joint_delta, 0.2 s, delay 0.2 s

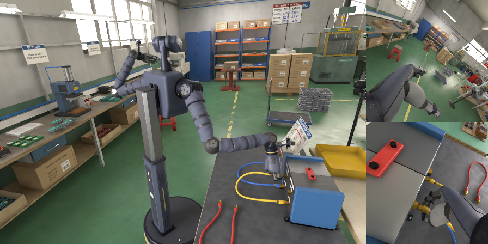R joints -14 38 32 86 22 -90 124, 318 -656 130, 47 3 -88, -74 -53 -41, 17, tips 15 33 123, 23 64 125, 6 64 125, -10 43 56, -22 42 51. L joints 116 136 -40 138 107 -77 100, 228 432 712, 87 -40 -31, -40 -91 4, 96, tips 15 12 123, 21 -106 124, 4 -106 125, -13 -107 122, -28 -104 102. Torso joints 884. Base. Camera -613 -1141 867, 51 77 -38, 82 -58 -6

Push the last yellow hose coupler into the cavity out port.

R499458512536457456594504t500498500i500501500m500502500r500500500l501499501 L499499501501499500502500 B500500500
